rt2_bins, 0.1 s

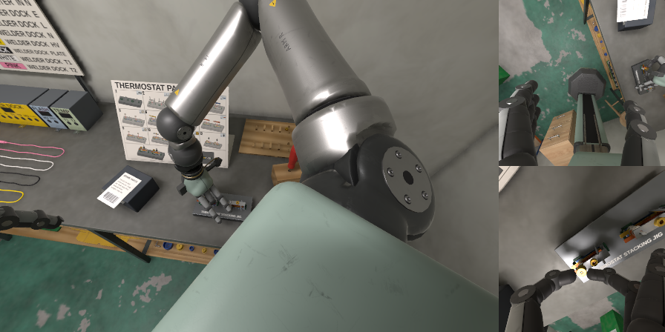R 419 -218 52, 1 1 -100, -100 2 -1, 13, tips 0 -17 129, 23 101 131, 0 14 131, -23 100 132. L 398 103 361, 0 0 -100, 0 -100 0, 126, tips 0 76 145, 23 -74 147, 0 -74 147, -23 -74 147. Base. Head -52 52. Camera 101 -60 638, 38 -48 -79, -79 -62 0

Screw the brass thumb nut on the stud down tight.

0 128 128 128 128 128 106 245 128 129 128 128 128 128 128 126 128 128 128 128 128 128 128 128 128 128 0 128 128 128 128 128 128 128 128 128 128 128 128 128 128 128 128 128
